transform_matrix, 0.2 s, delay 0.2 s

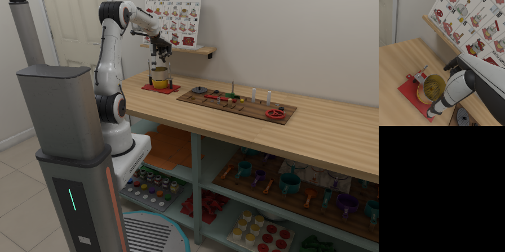R 775 67 1018, 0 -1 -100, 100 -1 0, 100, tips 21 -16 175, 21 148 176, 9 62 106, -14 57 94, -30 56 84. Base. Camera -795 -582 1495, 84 25 -48, 27 -96 -3
matrix: 0.012 1.000 0.002 0.775 1.000 -0.012 -0.005 0.067 -0.005 0.002 -1.000 1.018; gripper: 0.100; thumb: 0.021 -0.016 0.175; index: 0.021 0.148 0.176; middle: 0.009 0.062 0.106; ring: -0.014 0.057 0.094; little: -0.030 0.056 0.084
base: 0.000 0.000 0.000

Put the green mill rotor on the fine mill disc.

matrix: 0.007 1.000 0.002 0.770 1.000 -0.007 -0.002 0.042 -0.002 0.002 -1.000 1.028; gripper: 0.078; thumb: 0.021 -0.002 0.176; index: 0.021 0.129 0.178; ring: -0.014 0.057 0.093; little: -0.030 0.055 0.084
